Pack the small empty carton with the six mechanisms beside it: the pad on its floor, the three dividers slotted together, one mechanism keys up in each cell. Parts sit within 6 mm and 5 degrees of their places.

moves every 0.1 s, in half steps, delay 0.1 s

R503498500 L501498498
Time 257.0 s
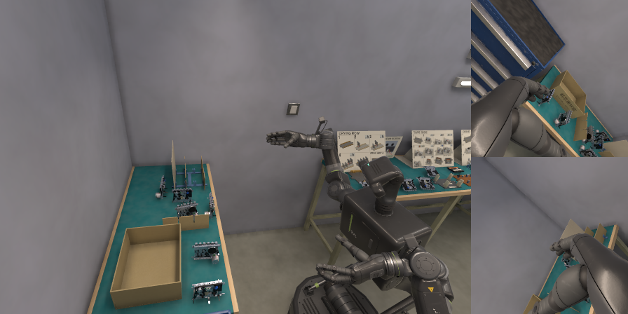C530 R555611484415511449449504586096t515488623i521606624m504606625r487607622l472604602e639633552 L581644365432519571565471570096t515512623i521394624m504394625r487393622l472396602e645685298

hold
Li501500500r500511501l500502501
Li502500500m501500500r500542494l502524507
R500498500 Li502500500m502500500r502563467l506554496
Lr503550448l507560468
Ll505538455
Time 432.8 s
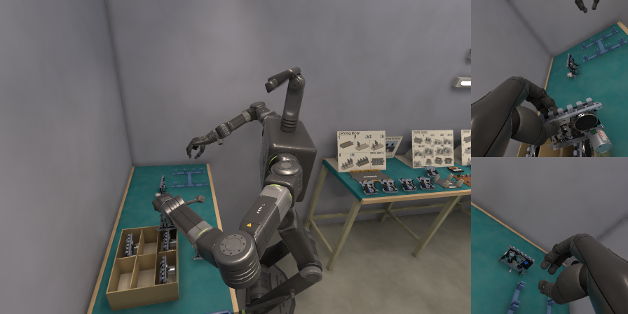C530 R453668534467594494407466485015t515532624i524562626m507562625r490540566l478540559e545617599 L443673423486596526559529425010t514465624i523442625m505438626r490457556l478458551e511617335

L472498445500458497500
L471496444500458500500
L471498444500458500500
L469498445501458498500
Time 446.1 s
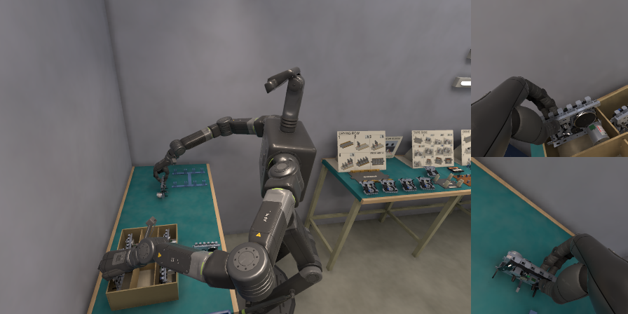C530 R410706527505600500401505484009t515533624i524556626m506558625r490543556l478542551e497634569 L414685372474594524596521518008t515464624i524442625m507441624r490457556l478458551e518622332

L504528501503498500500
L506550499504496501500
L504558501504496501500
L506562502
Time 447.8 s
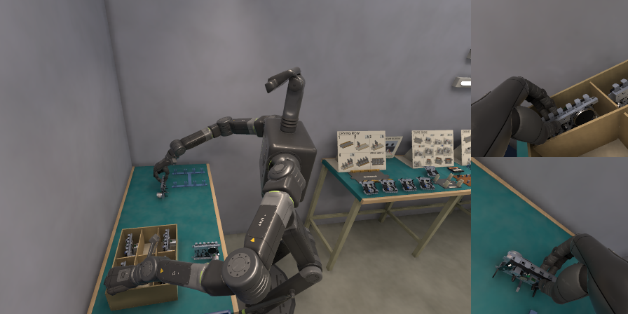C530 R410706527505600500401505484009t515533624i524557626m506558625r490543556l478542551e497634569 L415703371475593528596522515007t516465625i523443625m506443624r490457556l478458551e516630335

hold
Rt502518494m500493497
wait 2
L502496501500500500500
hold
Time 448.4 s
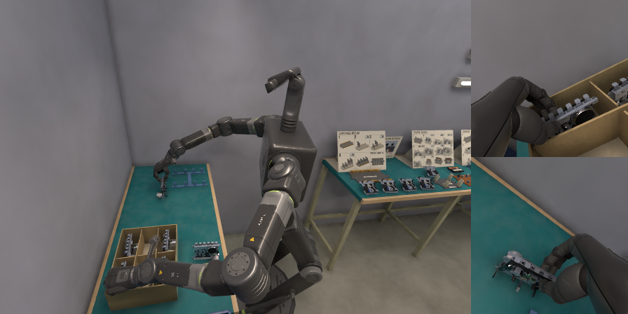C530 R410706527505600500401505484009t515533624i524557626m507558625r490543556l478542551e497634569 L415703371475593528596522515007t516465625i523443625m506443624r490457556l478458551e516630335

hold
hold
Lt500476490
L502496501
hold
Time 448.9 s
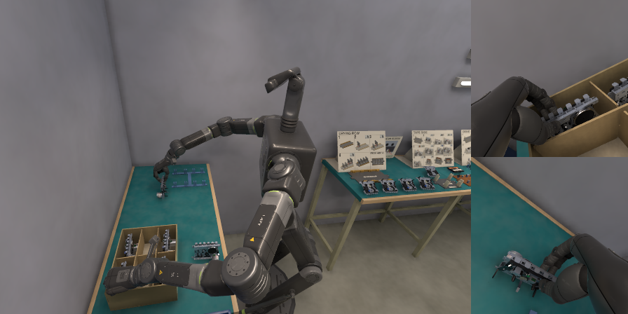C530 R410706527505600500401505484009t515533624i524557626m507558625r490543556l478542551e497634569 L415703371475593528596522515007t516465625i523443625m506442624r490457556l478458551e516630335

hold
R502476501 Lt500483494i499506498m500507497
R502454501500498500500 Lt500495498i500502499m500502499
R500442500500486500500t503519493m499492496 Lt500501500i500499500m500499500
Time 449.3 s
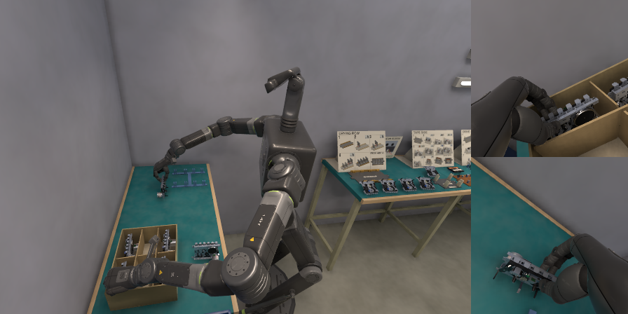C530 R410703527505600500402505483009t515533624i524557626m507558625r490543556l478542551e497632570 L415703371475593528596522515008t516466625i523443625m507442624r490457556l478458551e516630335

R503448500500474500500t503517494i499491497 Lt500501500i500498500m500498500
R502456501500464500500t503520493i498490496m499491496 L500498503t500501500i500498500m500497500
R502464501500462497500t503522492i498489496m499490496 L499496504i500498500m500497500
R500468500500460497500t503524491i497487495m499489495 L499490504500502500500m500496501
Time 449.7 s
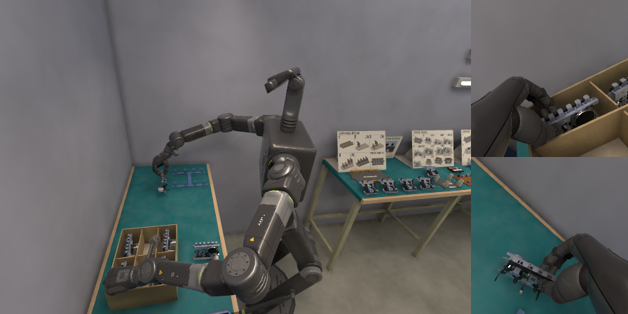C530 R410694527506600502407506463009t515533624i524557626m506558625r490543556l478542551e497629571 L415703371475593528596522515013t516469625i523440625m506442623r490457556l478458551e516630335

R503472500498460499500 L500480503
R504472501498458499500 L502462501m500495501
R504472501498460499500 L503442502497500500500m500496501
R504472501500458500500 L505420504488502503500t500501500m500500501r500502504l500500502
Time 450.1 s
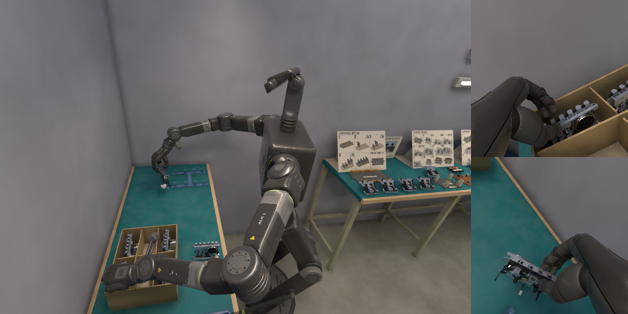C530 R410689527506600503422507438009t515534624i524557626m506558625r490543556l478542551e496628571 L415697372475593528596522514015t516469625i523439625m506437624r490457556l478458551e517626334

R506474502500460500500 L508408509478506505500t499500500i500499500l500501503
R507474501498458499500 L513408513470506509500r500502507l501503504
R507476501500460497500 L519420520467504510500l501502505
R507476501500460497500e479488478 L529428531465504508500r500500504l500500503
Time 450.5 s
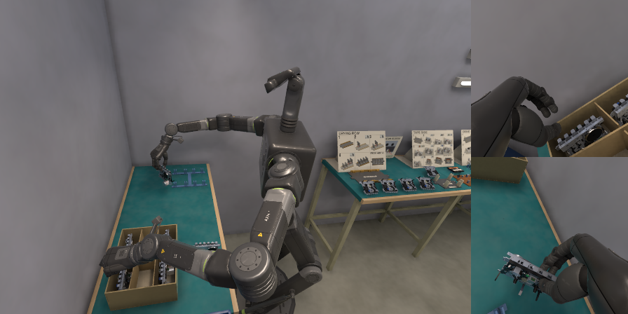C530 R411685527506600505442507419009t515534624i524557626m506558625r490543556l478542551e493628568 L417680373470595511595529507015t515469625i523439625m506438625r490460563l479461556e520620331

R507476501500460500500 L540436539465508508500r500500502l500500503
R510476500500460500500 L559448551472514506500r500500502
R512478501498460499500 L573460563482518504500m500499500
R513478500500458497500 L582476567496522502500r500500501l500500501
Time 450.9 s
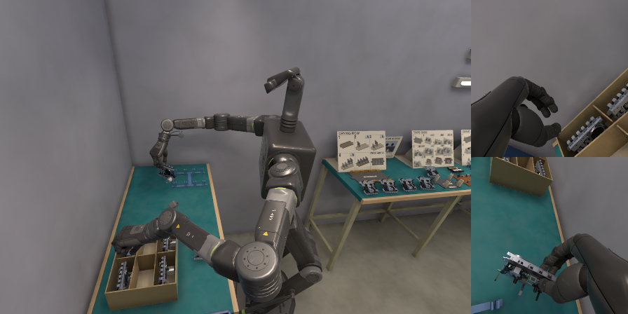C530 R412680527505600506467507406009t515534624i524557626m506558625r490543556l478542551e490626564 L427669382466594495594533493015t515469625i523438625m506438625r490460565l479461559e524618329

R513480500500460497500 L580490566507526498500
R513478500501460498500 L578498562512526497500
R514480501501460498500 L571500556511522499500
R516480502501460498500 L555500546508516499500
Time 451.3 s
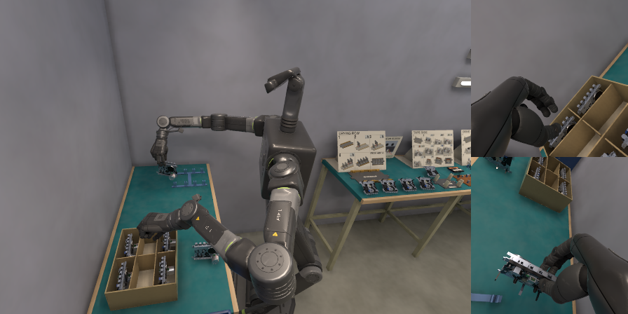C530 R414677527504600507494508400009t515534624i524557626m506558625r490543556l478542551e486624558 L442668395467594506592534479016t515469625i523438625m506438625r490460566l478461559e530616327

R517482501500460497500 L540498534503510500500
R519484502500460497500 L521498519
R520486500498460499500 L509500507
R523488500500460497500
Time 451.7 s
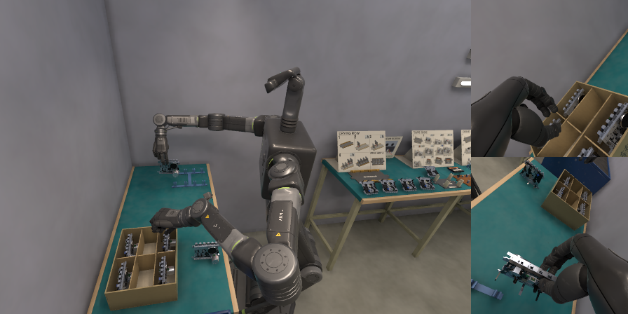C530 R418674527503600508522507403009t515534624i524557626m506558625r490543556l478542551e483622553 L447668400467594508591534476016t515469625i523438625m506438625r490460566l478461559e531616327

R524488501501460498500
R524490501501460498500
R526490503501460498500e490488487
R527492501500458497500e494488488
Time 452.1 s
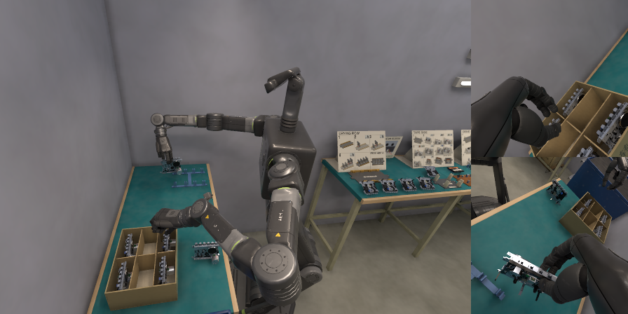C530 R422673527501600509548507413009t515534624i524557626m506558625r490543556l478542551e481620550 L447668400467594508591534476016t515469625i523438625m506438625r490460566l478461559e531616327

R527494501500460497500
R529498502500460497500
R529496502498460499500
R530498504498462499500
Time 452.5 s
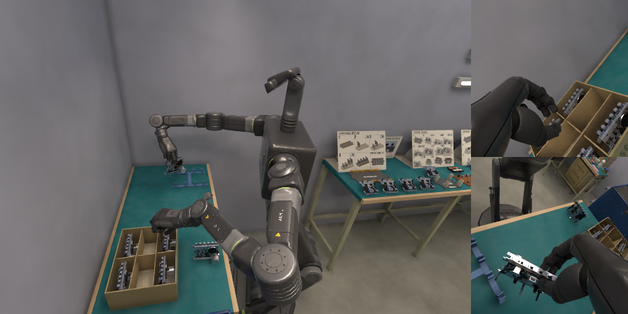C530 R427672527500600508571506430009t515534624i524557626m506558625r490543556l478542551e481619550 L447668400467594508591534476016t515469625i523438625m506438625r490460566l478461559e531616327

R529498502501466498500t502523491 L503496502
R524498501501472498500
R519496502501480498500
R512498501498490499500
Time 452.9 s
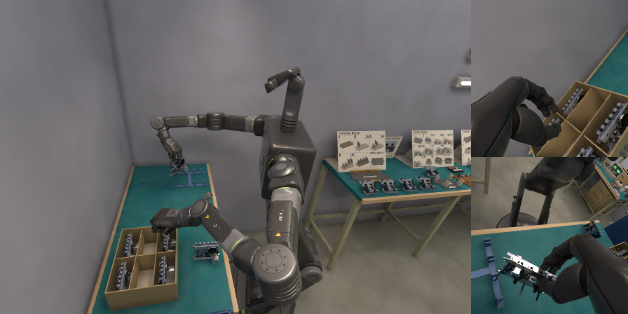C530 R432672527499600509584506446009t515534624i524557626m506558625r490543556l478542551e482620552 L447668400467594508591534476016t515469625i523438625m506438625r490460566l478461559e531616327

hold
hold
hold
B500500503
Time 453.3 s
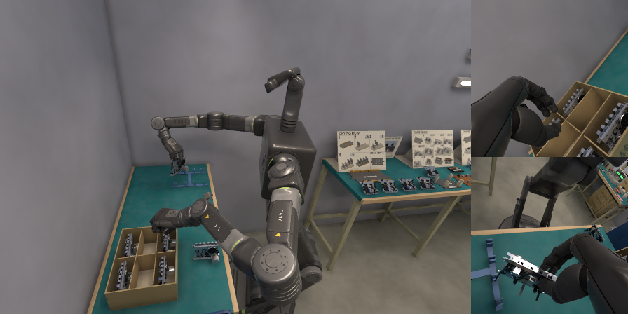C530 R432672527499600508585505447009t515534624i524557626m506558625r490543556l478542551e482620552 L447668400467594508591534476016t515469625i523438625m506438625r490460566l478461559e531616327

B500501510
B500502522
B500504534
B500505545
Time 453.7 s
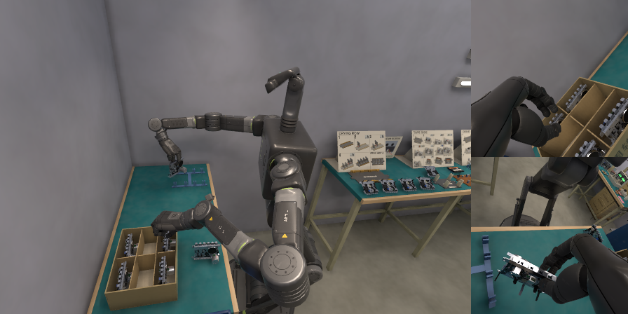C530 R427672517498600507588505453009t515534624i524557626m506558625r490543556l478542551e477620547 L452668391467594506592534483016t515469625i523438625m506438625r490460566l478461559e539616325

B500506554
R503496500 B500506562
B501507569
R503496502502500501500 B501507574
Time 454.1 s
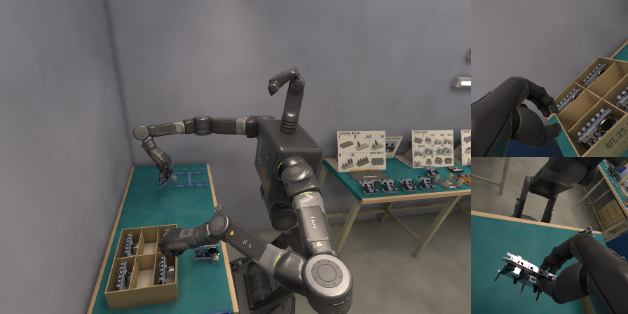C530 R420672492497600507595505469009t515534624i524557626m506558625r490543556l478542551e463620529 L465668372466594500594534498016t515469625i523438625m506438625r490460566l478461559e564616322

L502498501 B500508578
B500508579
B500508579
B500508576
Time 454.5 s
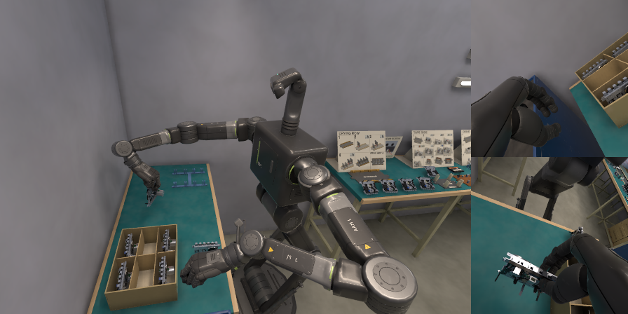C530 R416672456495600507599506491009t515534624i524557626m506558625r490543556l478542551e450620502 L488668350467594492592534520016t515469625i523438625m506438625r490460566l478461559e597615324

B500508572
B500507566
R500498503 B500506559
B500505550
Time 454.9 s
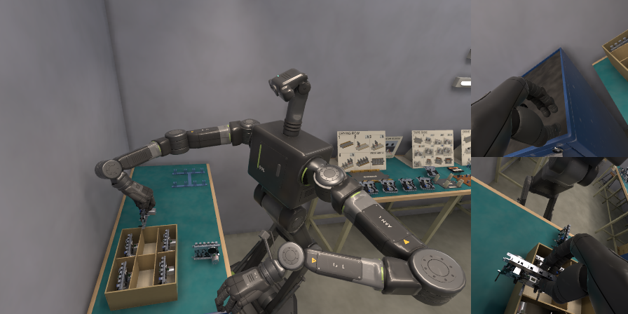C530 R420672426494600506599506512009t515534624i524557626m506558625r490543556l478542551e444620477 L512668335469594486586534538016t515469625i523438625m506438625r490460566l478461559e624615332

B500504540
B500503529
B500502517
hold
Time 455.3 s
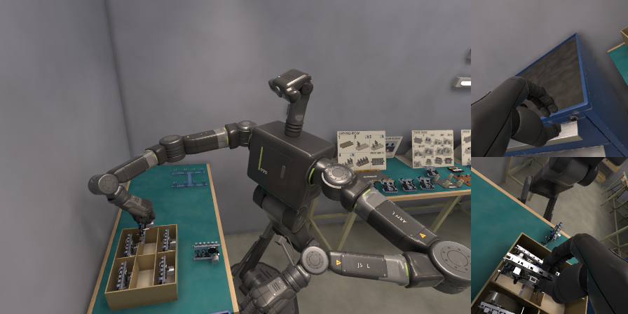C530 R424672412493600505598506521009t515534624i524557626m506558625r490543556l478542551e443620465 L524668331470594483582534546016t515469625i523438625m506438625r490460566l478461559e635616338

hold
hold
hold
hold
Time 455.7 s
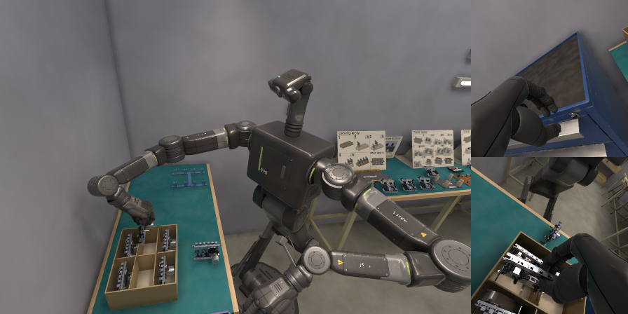C530 R424672412493600505598506521009t515534624i524557626m506558625r490543556l478542551e443620465 L524668331471594483582534546016t515469625i523438625m506438625r490460566l478461559e635616338

R502500501504504498500 L483498515500508500500t500501499i500499500
R500502500509508495500 L462498531500518500500t500506499i500493500m500494500
R501504498511510493500 L442498548498528499500t500512500i500488500m500488500
R500506500511510493500 L430498557498534499500t500512500i500488500m500488500
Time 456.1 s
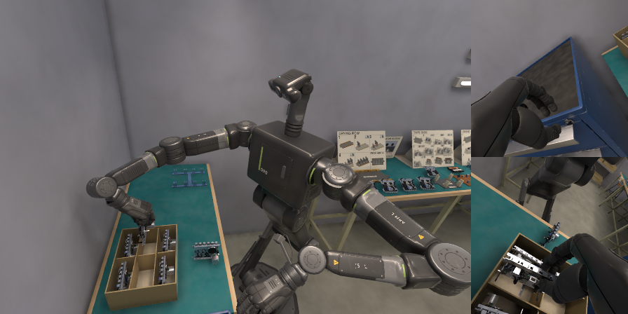C530 R425673412497599511599501516009t515534624i524557626m506558625r490543556l478542551e445620461 L516668337469594487588534534032t515477624i523430625m506429625r490460566l478461559e630618335

R500520503 L424496560498538499500
R500536503 L426496559498540499500t500503500
R500540503e507512488 L431496558498542499500
R500536503 L436496559500542497500
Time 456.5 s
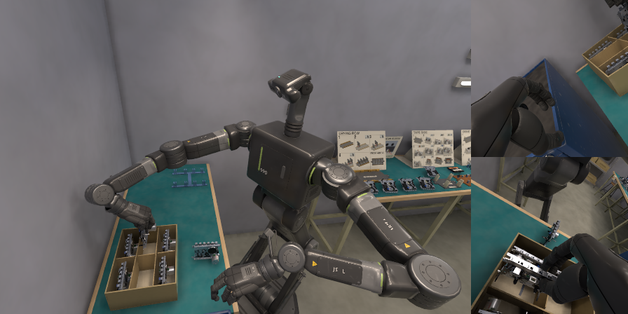C530 R424679412499599513599499514009t515534624i524557626m506558625r490543556l478542551e447623458 L503668347468595494594533512042t515482624i523425625m506424625r490460566l478461559e616622330

R502534501 L443496559500540497500e431488481
R502532504 L447498560500540500500
R502518504 L453498562500540500500
L458498566498540499500
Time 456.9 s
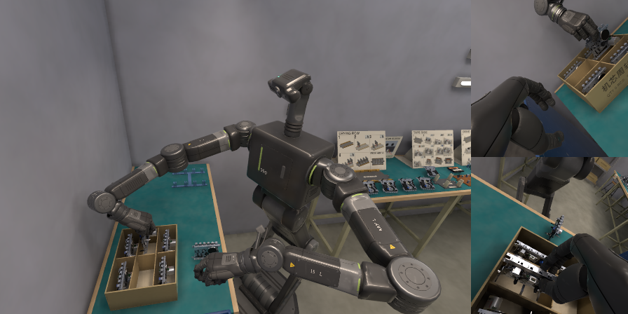C530 R424686412499599513599499514009t515534624i524557626m506558625r490543556l478542551e448626456 L491668359469595503594531485042t515482624i523425625m506424625r490460566l478461559e602620327

R502498501 L464496568498540499500
L468496569500542497500
L474498571500542497500
L477498574498542499500
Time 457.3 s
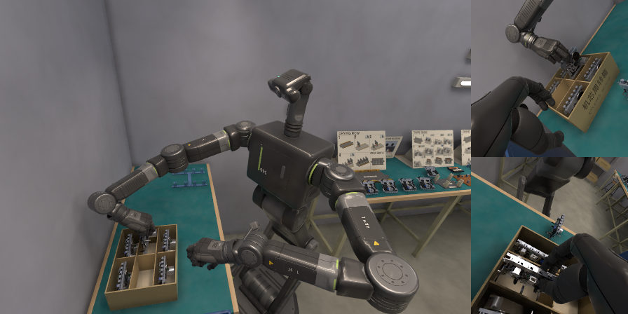C530 R424686412499599513599500514009t515534624i524557626m506558625r490543556l478542551e448626456 L484668373473596510586529459042t515482624i523425625m506424625r490460566l478461559e588616326

L483498576500540500500
L488496577500540500500
L489498578500540497500
L489498578500542497500
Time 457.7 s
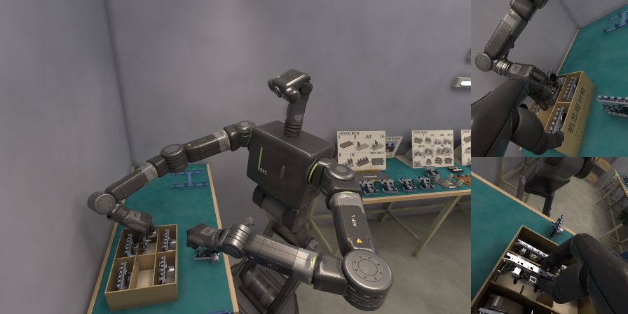C530 R424686412499599513599500514009t515534624i524557626m506558625r490543556l478542551e448626456 L481668388477596517571528436042t515482624i523425625m506424625r490460566l478461559e576618328

L488502580500542497500e433520521
L488508580500542500500
L490520581498540499500
L490532577498540499500
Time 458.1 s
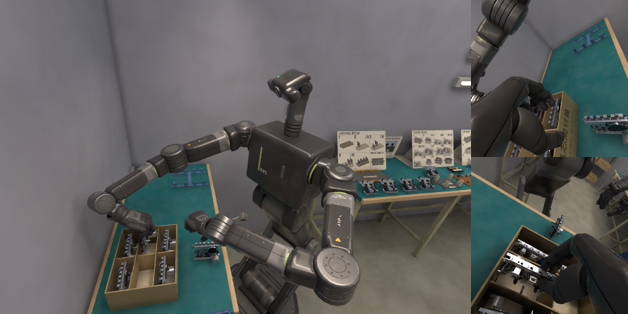C530 R424686412499599513599500514009t515534624i524557626m506558625r490543556l478542551e448626456 L479670404484596522551527418042t515482624i523425625m506424625r490460566l478461559e562623333

L491552567500540497500
L492568552501540498500
L497584533500538500500e456558547
L499588517500536500500
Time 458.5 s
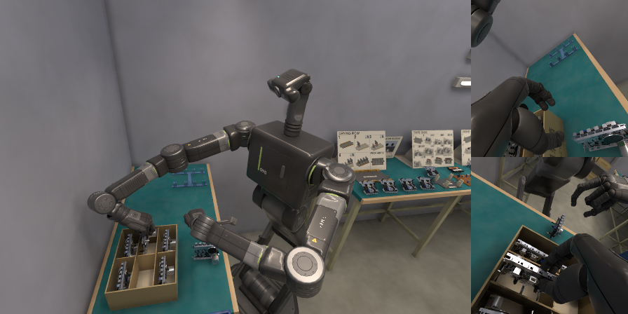C530 R424686412499599513599500514009t515534624i524557626m506558625r490543556l478542551e448626456 L477683415492596525527526407042t515482624i523424625m506424625r490460566l478461559e551634342

L501576506498528499500
L502554501498516499500
L503528500
hold
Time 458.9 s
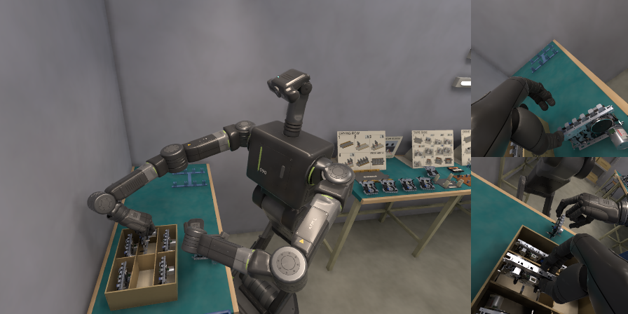C530 R424686412499599513599499514009t515534624i524557626m506558625r490543556l478542551e448626456 L477695416497597526514526404042t515482624i523424625m506424625r490460566l478461559e547641348

hold
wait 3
L503498500
R508496499 L505498497
hold
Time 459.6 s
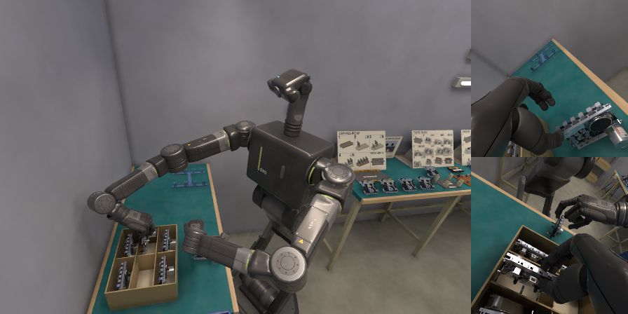C530 R424686412499599513599500514009t515534624i524557626m506558625r490543556l478542551e448626456 L477696416497597525514525404042t515482624i523424625m506424625r490460566l478461559e547641348

hold
L503498500
hold
hold
R504498501e505512494 L502502501502502501500e505528509
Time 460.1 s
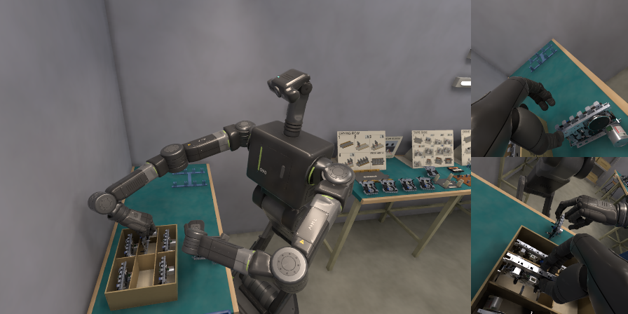C530 R425686412499599513599499514009t515534624i524557626m506558625r490543556l478542551e448626456 L477696415497597525514525404042t515482624i523424625m506424625r490460566l478461559e548641348

R504512501e508540493 L503514502e518588529
R504528501e507556495 L503530502e526632548
R504536501e502554497 L504538498e522634553
R503524500e498534499 L501528498e513604551
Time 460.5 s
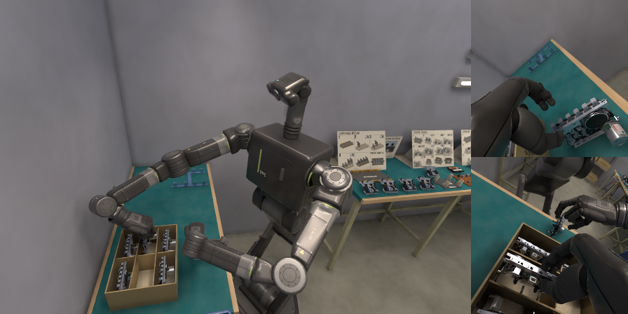C530 R425691412499599513599499514009t515534624i524557626m506558625r490543556l478542551e448635456 L477701416497596526513527405042t515482624i523424625m506424625r490460566l478461559e552662355

Re498516499 L501512498e507568543
Le502530527
hold
hold
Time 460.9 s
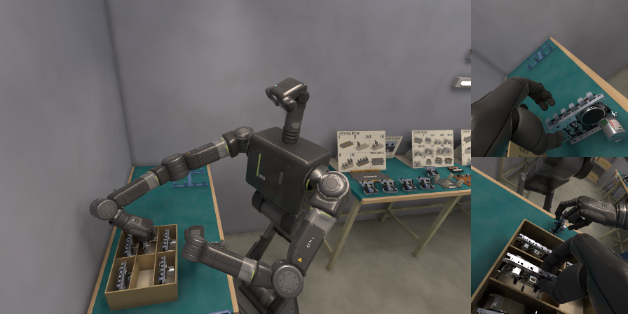C530 R425693412499599513599500514009t515534624i524557626m506558625r490543556l478542551e448637457 L477703416497596526514526404042t515482624i523424625m506424625r490460566l478461559e553671361

hold
R504500501 Lt500499500
R503512502502502501500 L506504502t500494500i500504500m500504500
R502528501 L510510503497500500500
R503542500 L510514503t500495500i500504500m500504500
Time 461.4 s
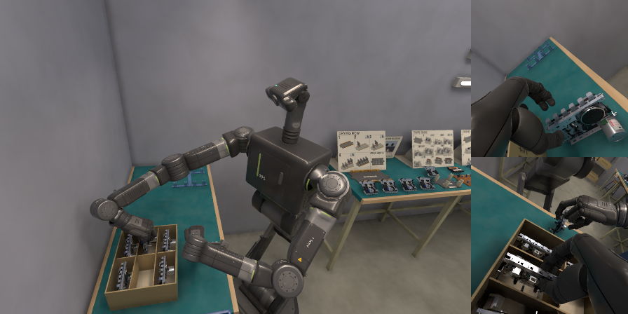C530 R424696412498599513599500513009t515534624i524557626m506558625r490543556l478542551e449638456 L478704416497597525513526404035t515477624i523427625m506427625r490460566l478461559e553671361

R503546500 L507512501t500496500i500504500m500504500
R504538501 L504508501t500496500i500504500m500504500
R504524501 L503504500t500496500i500504500m500504500
Lt500496500i500504500m500504500
